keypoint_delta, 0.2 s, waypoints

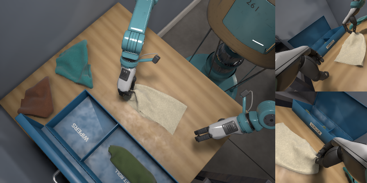R -24 878 274, 13 99 -5, -50 2 -86, 0, tips 16 37 125, 22 52 125, 4 52 126. L 242 825 105, -29 96 1, 87 26 42, 36, tips 15 -21 124, 21 -73 125, 4 -73 125. Base. Camera 1773, 1 96 29, 100 -1 0

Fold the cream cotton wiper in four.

R499487500514498493514498493t501516494i499491496m500495497 L500500500504502502496499498t500500500i500500500m500500500 B500500500
